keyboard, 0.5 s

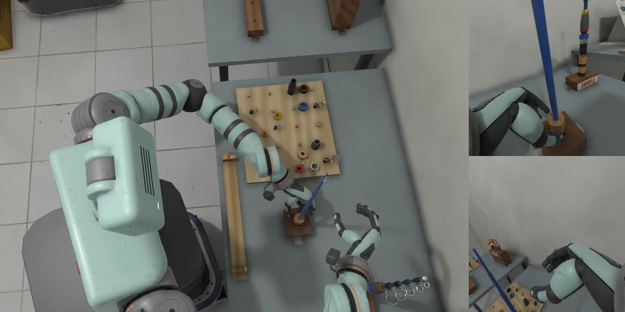R 234 895 200, -28 50 82, 95 1 32, 38, tips 13 14 104, 18 65 105, 3 65 106. L 179 1223 271, 1 82 -57, -100 0 -1, 23, tips 12 -14 104, 13 -64 105, 5 -36 62. Base. Camera 1305, 0 94 34, 100 0 0

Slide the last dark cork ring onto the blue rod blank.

L> d6 r10 w109 i3 q7 j1
